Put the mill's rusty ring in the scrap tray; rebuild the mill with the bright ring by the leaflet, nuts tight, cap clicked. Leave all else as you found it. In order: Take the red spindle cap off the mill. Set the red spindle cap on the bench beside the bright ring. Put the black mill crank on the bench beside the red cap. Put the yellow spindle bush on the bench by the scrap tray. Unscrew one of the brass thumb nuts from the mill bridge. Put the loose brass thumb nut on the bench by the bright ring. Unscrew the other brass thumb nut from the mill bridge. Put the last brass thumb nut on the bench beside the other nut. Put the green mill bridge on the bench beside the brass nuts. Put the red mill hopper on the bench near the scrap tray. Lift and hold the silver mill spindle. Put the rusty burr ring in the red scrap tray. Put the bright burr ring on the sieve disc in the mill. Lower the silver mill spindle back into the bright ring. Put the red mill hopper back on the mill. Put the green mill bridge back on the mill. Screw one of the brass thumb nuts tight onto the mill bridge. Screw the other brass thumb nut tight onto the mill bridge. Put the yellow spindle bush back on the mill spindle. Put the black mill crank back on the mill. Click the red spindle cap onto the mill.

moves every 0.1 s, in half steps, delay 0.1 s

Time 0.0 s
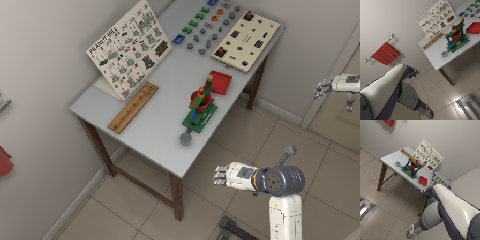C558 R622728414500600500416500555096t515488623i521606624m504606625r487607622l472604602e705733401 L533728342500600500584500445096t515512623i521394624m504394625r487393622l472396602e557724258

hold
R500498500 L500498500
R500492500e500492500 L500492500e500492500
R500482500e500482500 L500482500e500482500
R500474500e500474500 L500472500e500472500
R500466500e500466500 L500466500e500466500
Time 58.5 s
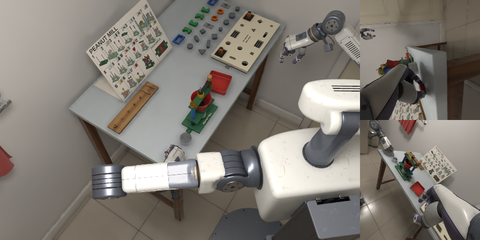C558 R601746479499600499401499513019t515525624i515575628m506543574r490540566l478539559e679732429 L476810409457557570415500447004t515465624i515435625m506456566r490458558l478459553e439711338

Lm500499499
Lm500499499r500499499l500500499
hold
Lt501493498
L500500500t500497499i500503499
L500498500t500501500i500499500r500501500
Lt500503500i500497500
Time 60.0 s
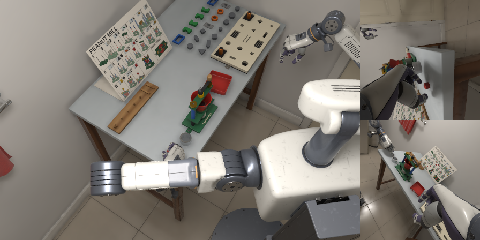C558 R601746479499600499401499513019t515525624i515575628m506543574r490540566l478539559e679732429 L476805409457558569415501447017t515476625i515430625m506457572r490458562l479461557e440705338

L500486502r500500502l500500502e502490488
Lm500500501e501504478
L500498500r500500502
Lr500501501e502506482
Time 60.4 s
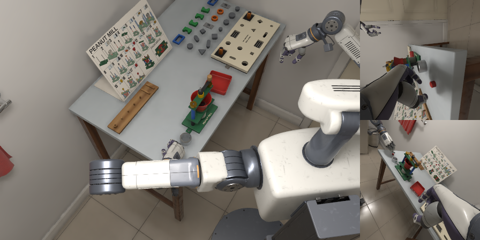C558 R601746479499600499401499513019t515525624i515575628m506543574r490540566l478539559e679732429 L476801409457559568416503445017t515476625i515430625m506456574r490459564l479462559e440702337

hold
L500500502r500501501e502510480
Le502508482
hold
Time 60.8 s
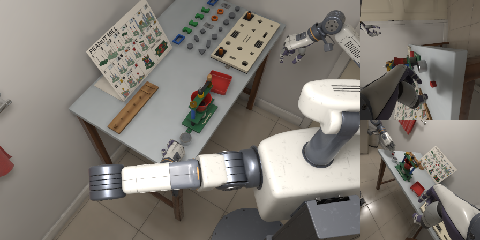C558 R601746479499600499401499513019t515525624i515575628m506543574r490540566l478539559e679732429 L476801409457559568416503445017t515476625i515431625m506457574r490460565l479461559e440703333

Le502506482
hold
Le502506482
Le504510482
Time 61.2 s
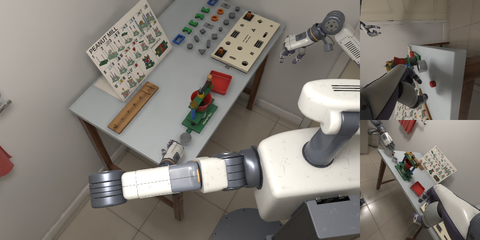C558 R601746479499600499401499513019t515525624i515575628m506543574r490540566l478539559e679732429 L476801409457559569416503445017t515476625i515431625m506457574r490460566l479461559e441705330

hold
Le504510482
Le505510478
Le504510480
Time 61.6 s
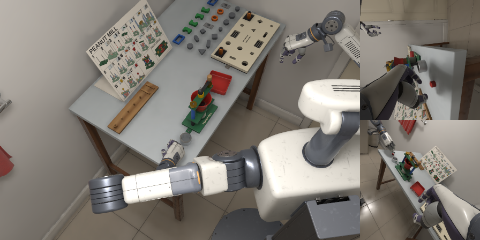C558 R601746479499600499401499513019t515525624i515575628m506543574r490540566l478539559e679732429 L476801409457559568416503445017t515476625i515431625m506457574r490460566l479461559e441706327

Le505512477
hold
Le505512478
Le507514469
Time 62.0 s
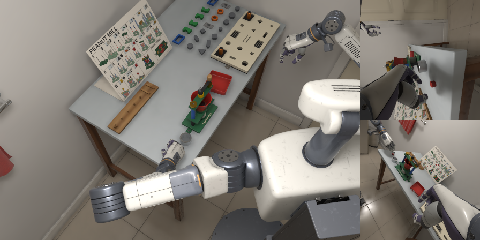C558 R601746479499600499401499513019t515525624i515575628m506543574r490540566l478539559e679732429 L476801409457559569416503445017t515476625i515431625m506457574r490460566l479461559e442708322

Le509518469
Le509518469
Re498502502 L500498500500500498500t500498500i500501500e513518466
L499482504498496489500t500499500e512506464
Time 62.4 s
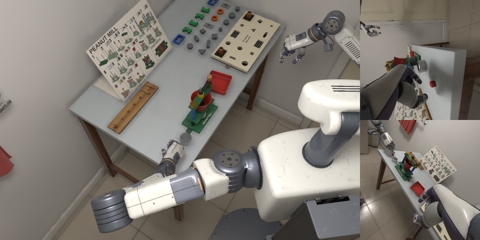C558 R601746479499600499401499513019t515525624i515575628m506543574r490540566l478539559e679732429 L476801409457559568416503445017t515476625i515431625m506457574r490460566l479461559e444712317

Re500496500 L496462507498490481500e513488468
L494452511497486477500e511476476
L491452512495484476500
L490452516495482476500
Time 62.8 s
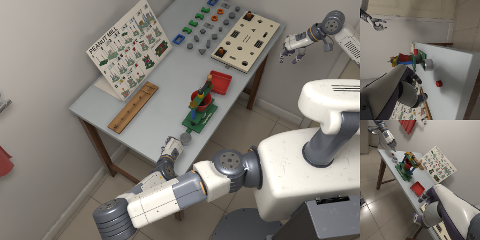C558 R601746479499600499401499513019t515525624i515575628m506543574r490540566l478539559e679732429 L475795410460565565420511440016t515475625i515431626m506457574r490460566l479461559e447710310

L488452518497482477500
L488452520496484479500
L485454521496484479500
L487456522496482479500
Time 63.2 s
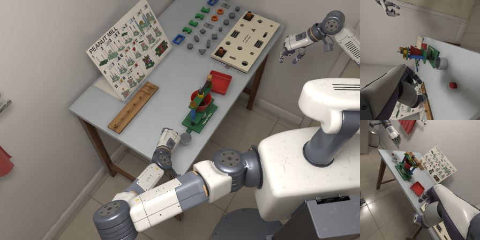C558 R601746479499600499401499513019t515525624i515575628m506543574r490540566l478539559e679732429 L473785413464573558431521431016t515475625i515431626m506457574r490460566l479461559e448706307

L485456523496480479500
L485456523494480480500
L484458525494482480500
L484458525494480480500
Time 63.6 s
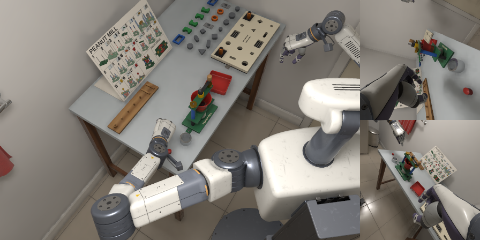C558 R601746479499600499401499513019t515525624i515575628m506543574r490540566l478539559e679732429 L470776417468580551445528421016t515475625i515431626m506457574r490460566l479461559e448699310

L484458527494480480500
L484458527493480482500
L482458529493480482500
L482458529493478482500
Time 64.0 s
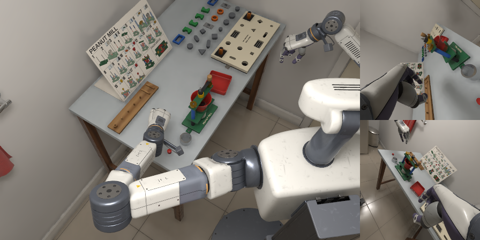C558 R601746479499600499401499513019t515525624i515575628m506543574r490540566l478539559e679732429 L467768423474587542460530413016t515475625i515431626m506457574r490460566l479461559e448690315

L482458529493478482500
L482460529493478484500
L482462529493478484500
L481462531493478484500
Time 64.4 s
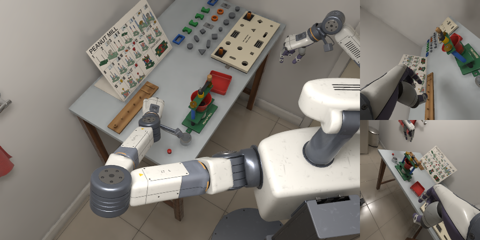C558 R601746479499600499401499513019t515525624i515575628m506543574r490540566l478539559e679732429 L463760428479592534478529407016t515475625i515431626m506457574r490460566l479461559e449680321

L481462531491478484500
L481462531491478486500
L481462531491476486500e540428551
L481462533490476488500
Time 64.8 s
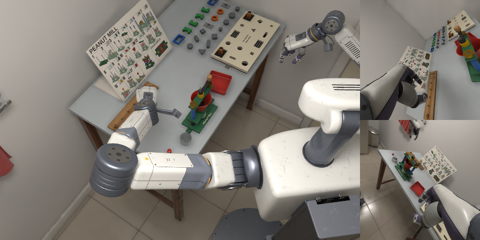C558 R601746479499600499401500513019t515525624i515575628m506543574r490540566l478539559e679732429 L460752434484596525496525403016t515475625i515431626m506457574r490460566l479461559e453668330

L481464533490478488500
L479464532490478488500
L479468532490476488500
L482472527491480492500e567444569
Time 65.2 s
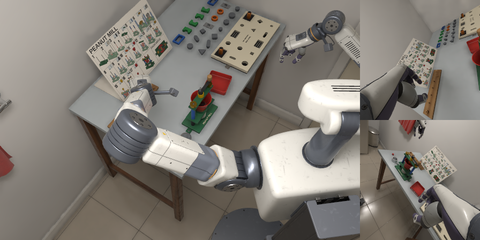C558 R601746479499600499401499513019t515525624i515575628m506543574r490540566l478539559e679732429 L456745440490598516515517403016t515475625i515431626m506457574r490460566l479461559e465651344

L488480520495486495500e533476536
L491488514497490495500e502500509
L490490510497492495500e481514492
L490488510495492495500e467524483
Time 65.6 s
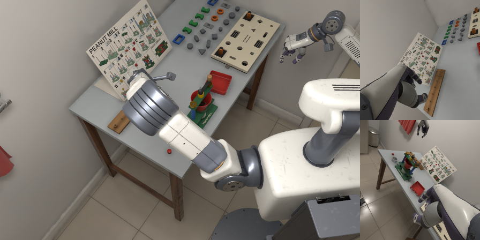C558 R601746479499600499401499513019t515525624i515575628m506543574r490540566l478539559e679732429 L453741445493599510526512404016t515475625i515431626m506457574r490460566l479461559e474644354

L488484520493488494500e458532485
L483480531491482492500e459536500
L481486533489480492500e468532516
L484500525489482494500e481522525
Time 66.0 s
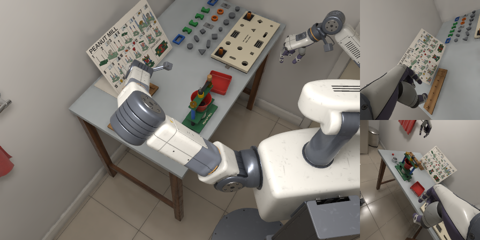C558 R601746479499600499401499513019t515525624i515575628m506543574r490540566l478539559e679732429 L451737449497600505535506406016t515475625i515431626m506457574r490460566l479461559e466650352

L489506514493488496500e490512520
L495504505e496504509
Le500500502
hold
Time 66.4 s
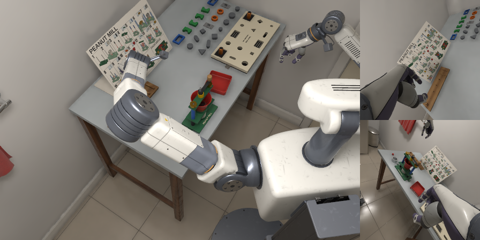C558 R601746479499600499401499513019t515525624i515575628m506543574r490540566l478539559e679732429 L448737452500600500543499410016t515475625i515431626m506457574r490460566l479461559e463653355

hold
L500500502
L503500505 B500500501
L507500508 B500500503
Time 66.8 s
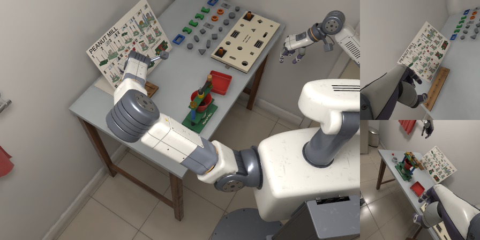C558 R601746479499600499401499513019t515525624i515575628m506543574r490540566l478539559e679732429 L448737452500600500543500410016t515475625i515431626m506457574r490460566l479461559e463653356

L508500510500502500500 B500500505
L512500513500504500500 B500500507
L515500517500504500500 B500500509
L516500522500504500500 B500499511
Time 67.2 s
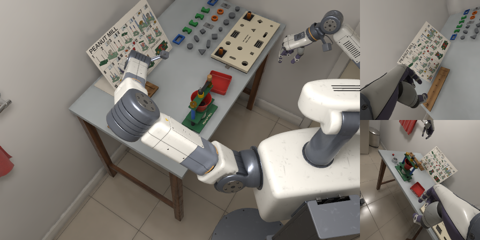C558 R599746479499600499401499512019t515525624i515575628m506543574r490540566l478539559e678732430 L449737452500600500543500410016t515475625i515431626m506457574r490460566l479461559e463653356

L519500524500506500500 B499499513
L524500530500506500500 B499500515
L528500530502506500500 B500500516
L528500534502506500500 B500499518
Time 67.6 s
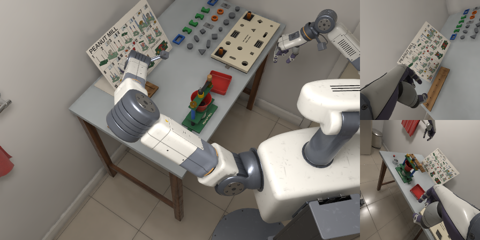C558 R594746480499600499400499508019t515525624i515575628m506543574r490540566l478539559e674732434 L449737452500600499543500410016t515475625i515431626m506457574r490460566l479461559e463654355

L531500537500508500500 B499499519
L535500540500508498500 B499500520
L535500540500510500500 B499500521
L534500542500510500500 B500499523
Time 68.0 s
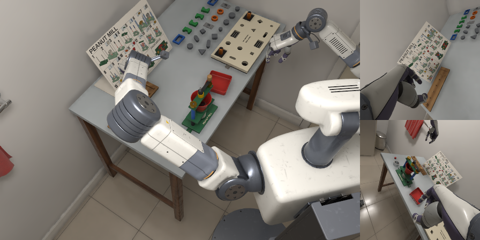C558 R586746480499600499400499503019t515525624i515575628m506543574r490540566l478539559e669732439 L449737452500600500544500410016t515475625i515431626m506457574r490460566l479461559e464654355

L538500545500510500500 B500499523
L541500547500510500500e516500540 B499500524
L541500547500510500500 B499499524
L540500545500510498500 B499499524
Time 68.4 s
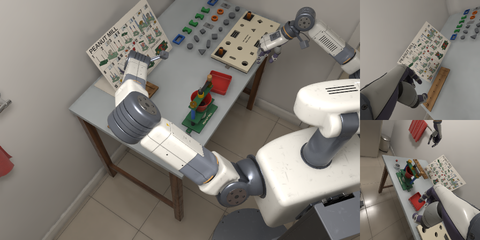C558 R576746480500600499400500496019t515525624i515575628m506543574r490540566l478539559e662732444 L448738452500600499543500410016t515475625i515431626m506457574r490460566l479461559e464655355

L539500547500510500500 B499500524
L539500547502510500500 B499499525
L539500547502510500500 B499499525
L539500547500508500500e496518530 B499499524
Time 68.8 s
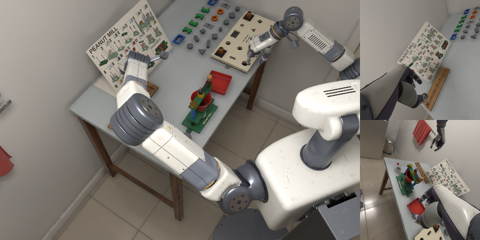C558 R566746478500600499401500488019t515525624i515575628m506543574r490540566l478539559e654732449 L448738452500600500543500410016t515475625i515431626m506457574r490460566l479461559e466656355

L540498545500508500500e488526528 B499499523
L536500542500508500500e488526526 B499500522
L535500540500510500500e491526525 B499500521
L533500540500510500500e491526525 B500499520
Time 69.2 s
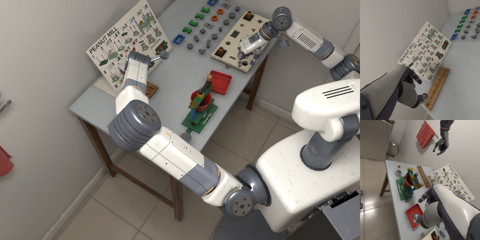C558 R556746477500600499402499482019t515525624i515575628m506543574r490540566l478539559e646732454 L448737452500600500544500410016t515475625i515431626m506457574r490460566l479461559e463660352

L531500537500508498500e491526523 B500499519
L531500537500506500500e491526523 B499500518
L526500532500506500500e492524521 B499500517
L523500525502506500500e492524519 B499500515
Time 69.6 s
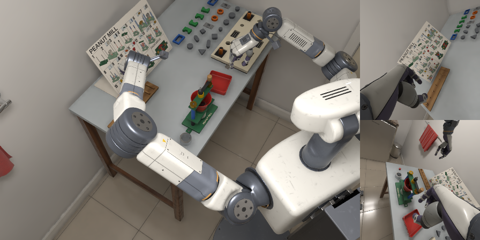C558 R548746475500600499403499476019t515525624i515575628m506543574r490540566l478539559e639732457 L448737452500600499544500410016t515475625i515431626m506457574r490460566l479461559e461666350

L519500524500506500500e493522515 B500500513
L518502522500504500500e493522515 B500499511
L516500522500504500500e494518511 B500500509
L513500515e496514509 B499500507
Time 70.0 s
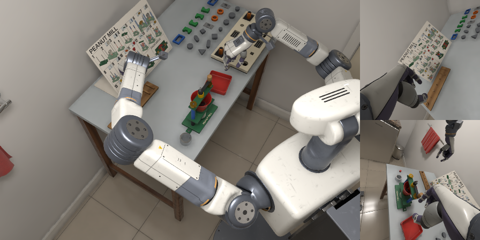C558 R543746473500600499404500472019t515525624i515575628m506543574r490540566l478539559e635732459 L448737452500600500544500410016t515475625i515431626m506457574r490460566l479461559e459670349

L507498508500502500500e497510505 B500500506
L505500503
L503500505
hold
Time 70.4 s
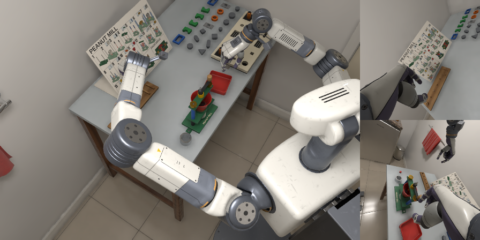C558 R540746472500600499405499470019t515525624i515575628m506543574r490540566l478539559e632732460 L448737451500600500544500410016t515475625i515431626m506457574r490460566l479461559e458673348

hold
hold
hold
hold
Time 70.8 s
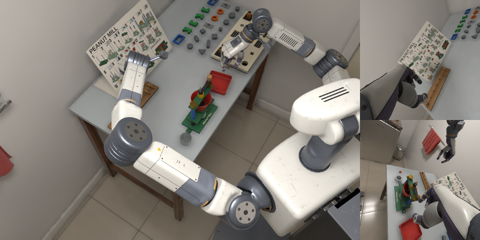C558 R540746472500600499404499470019t515525624i515575628m506543574r490540566l478539559e632732460 L448737452500600500544500410016t515475625i515431626m506457574r490460566l479461559e458673349

hold
hold
B500500505
B499500518
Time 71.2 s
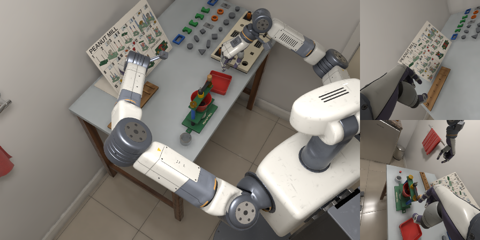C558 R540746472500600499404499470019t515525624i515575628m506543574r490540566l478539559e632732460 L448737452500600500544500410016t515475625i515431626m506457574r490460566l479461559e458673348

B498499536
B497498551
B496498559
B496499558
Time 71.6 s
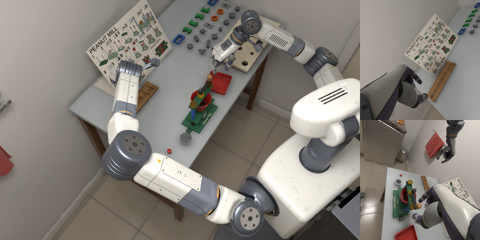C558 R528746467500600499408499462019t515525624i515575628m506543574r490540566l478539559e621732463 L438737439500600500552500415016t515475625i515431626m506457574r490460566l479461559e458673336

B497499548
B499499532
hold
hold
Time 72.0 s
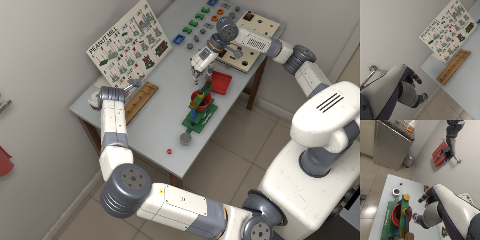C558 R511746456500600499414500449019t515525624i515575628m506543574r490540566l478539559e603732466 L425737415500600500564500423016t515475625i515431626m506457574r490460566l479461559e460673317

hold
hold
hold
hold
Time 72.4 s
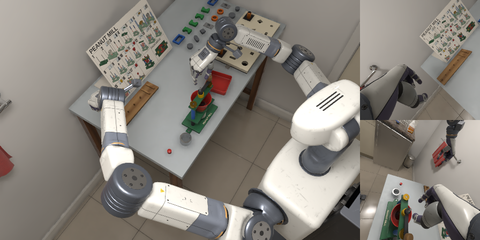C558 R511746457500600499414499449019t515525624i515575628m506543574r490540566l478539559e603732467 L426737416500600500564500423016t515475625i515431626m506457574r490460566l479461559e460673317

hold
hold
hold
L500498498
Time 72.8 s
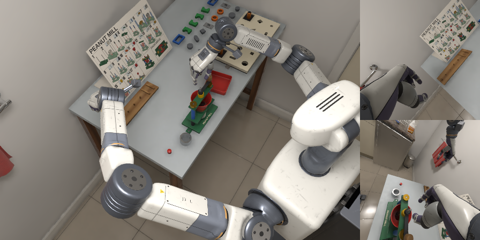C558 R511746457500600499414499449019t515525624i515575628m506543574r490540566l478539559e603732467 L426737415500600500564500423016t515475625i515431626m506457574r490460566l479461559e460673317

L499496496502498498500
L499492494504496499500
L500488492506494499500
L500484490509492498500
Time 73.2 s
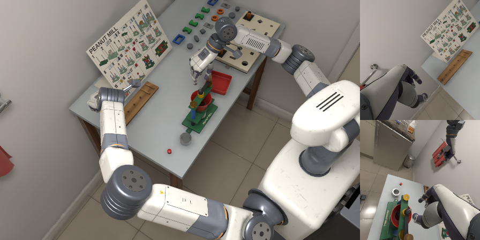C558 R510746457500600499414499449019t515525624i515575628m506543574r490540566l478539559e603732467 L425737415501600501565500424016t515475625i515431626m506457574r490460566l479461559e460672316

L501480488513490497500
L503478484515490495500
R500500500 L504472482518488493500
L506470479518486492500
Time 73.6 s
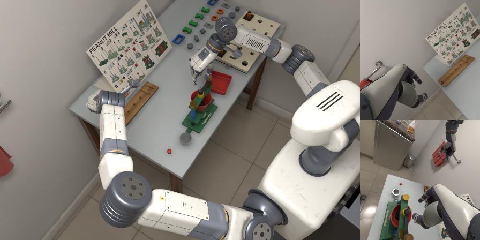C558 R511746457500600499414499449019t515525624i515575628m506543574r490540566l478539559e603732467 L426733413502600510570505429016t515475625i515431626m506457574r490460566l479461559e460671311

L509468477520484492500
L513466476524484491500
L517460475527486487500
L522456472530486484500
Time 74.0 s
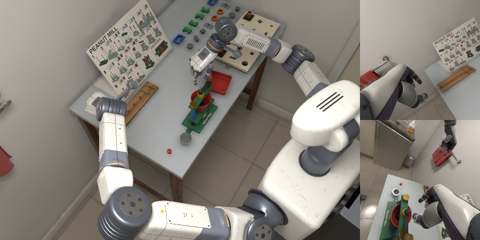C558 R511746457500600499414499449019t515525624i515575628m506543574r490540566l478539559e603732467 L428726409506597525578511438016t515475625i515431626m506457574r490460566l479461559e461669301

L523454466532484484500
L511456457535486487500
L481468443533492497500e510526412
L444486425527496510500e513534411
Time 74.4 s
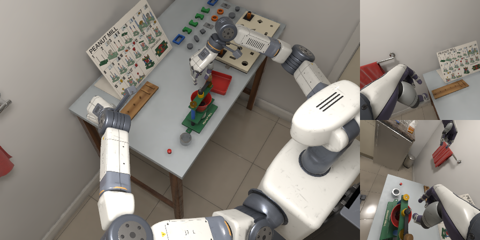C558 R511746457500600499414499449019t515525624i515575628m506543574r490540566l478539559e603732467 L432716403512587547585516450016t515475625i515431626m506457574r490460566l479461559e462671286

L424502413519498518500e514540413
L423518408516500522500e512558415
L433530408517504524500e516568415
L451542414517506524500e516578424
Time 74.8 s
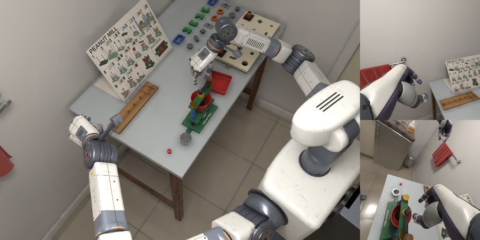C558 R510746457500600499414499449019t515525624i515575628m506543574r490540566l478539559e603732467 L418715386502579561583532455016t515475625i515431626m506457574r490460566l479461559e464680267

L467550424517508524500e519584430
L484562437518510522500e519594439
L502570453518514520500e519606449
L514560472519516526500
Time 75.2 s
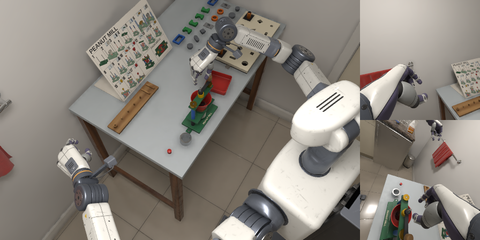C558 R511746457500600499414499449019t515525624i515575628m506543574r490540566l478539559e603732467 L411725370493570571573552456016t515475625i515431626m506457574r490460566l479461559e468697252

L515528489516518540500
L511494504509518555500e501514496
L517478518499520575500e489456514
L524414532501520602500e486446519
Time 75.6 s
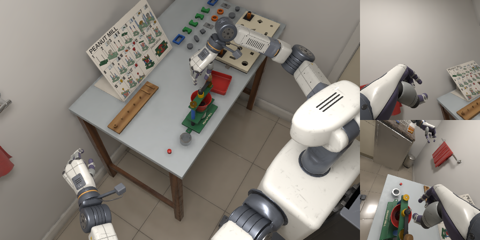C558 R510746457500600499414500449019t515525624i515575628m506543574r490540566l478539559e603732467 L413731368486559580550574454016t515475625i515431626m506457574r490460566l479461559e471713247

L549300541516528630500
L580264535518536637500e498412520
L591328515509532624500e510410510
L568412488501518602500e519440496
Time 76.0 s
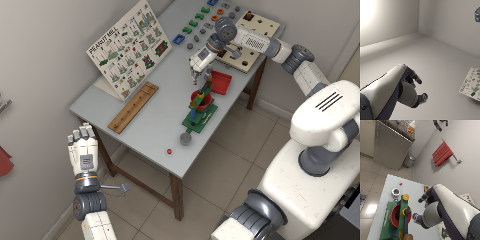C558 R510746457500600499414500449019t515525624i515575628m506543574r490540566l478539559e603732467 L422698375462529588469586459016t515475625i515431626m506457574r490460566l479461559e469698251

L522442455515502577500e519502477
L462436439532482543500e510550473
L407454446529458506500e500572482
L340788677483434366500
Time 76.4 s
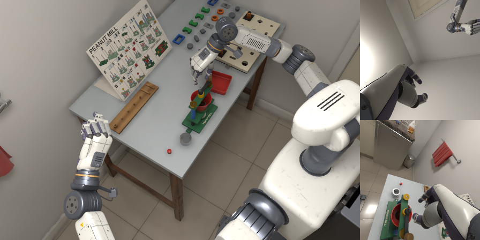C558 R511746457500600499414499449019t515525624i515575628m506543574r490540566l478539559e603732467 L427680368455496589427559466016t515475625i515431626m506457574r490460566l479461559e472696248

L361812714473440353500
L376808730467442356500
L393784717456440368500
L429758694444448386500
